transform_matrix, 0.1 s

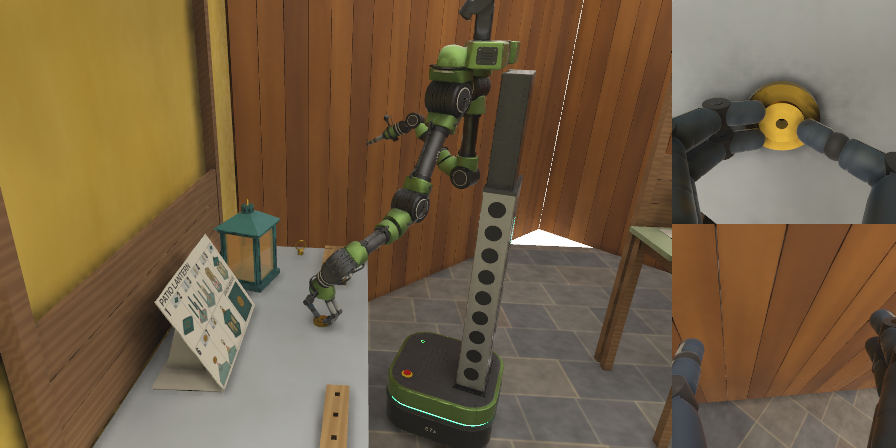R 519 -380 398, 69 -62 -37, -52 -79 33, 126, tips 0 -75 146, 12 74 147, -12 74 147. L 320 672 9, 0 0 -100, 99 -17 0, 22, tips 0 18 129, 12 -21 131, -12 -21 131. Base. Camera -256 1855 875, 38 -85 -37, -91 -42 2
right matrix: 0.499 -0.521 0.692 0.519 0.035 -0.786 -0.617 -0.380 0.866 0.333 -0.374 0.398; gripper: 0.126; thumb: 0.000 -0.075 0.146; index: 0.012 0.074 0.147; middle: -0.012 0.074 0.147
left matrix: 0.167 0.986 0.000 0.320 0.986 -0.167 0.002 0.672 0.002 0.000 -1.000 0.009; gripper: 0.022; thumb: 0.000 0.018 0.129; index: 0.012 -0.021 0.131; middle: -0.012 -0.021 0.131
base: 0.000 0.000 0.000

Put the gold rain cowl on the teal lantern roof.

right matrix: 0.499 -0.521 0.692 0.519 0.035 -0.786 -0.617 -0.380 0.866 0.332 -0.374 0.398
left matrix: 0.167 0.986 -0.001 0.319 0.986 -0.167 0.002 0.673 0.001 -0.002 -1.000 0.012; gripper: 0.006; thumb: 0.000 0.015 0.127; index: 0.012 -0.016 0.129; middle: -0.012 -0.016 0.129
